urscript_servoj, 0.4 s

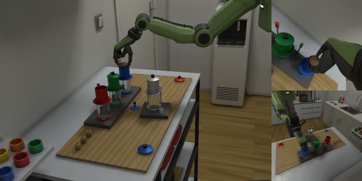R joints 42 7 69 -75 9, 695 -233 186, -1 0 -100, 98 -20 -1, 24, tips 15 19 125, 15 74 125, 6 44 67, -10 41 60. Torso joints 845. Base. Camera 602 1210 709, 3 -91 -42, -100 0 -6
servoj([0.7288, 0.1217, 1.2129, -1.3112, 0.1530])
rq_move(191)
set_thumb([0.015, 0.019, 0.125])
set_index([0.015, 0.074, 0.125])
set_middle([0.006, 0.044, 0.067])
set_ring([-0.010, 0.041, 0.060])
set_torso([0.845])
set_base([0.000, 0.000, 0.0000])

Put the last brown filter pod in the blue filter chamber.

servoj([0.7269, 0.1206, 1.2090, -1.3063, 0.1532])
rq_move(182)
set_thumb([0.015, 0.016, 0.125])
set_index([0.015, 0.077, 0.125])
set_base([0.000, 0.000, -0.0001])
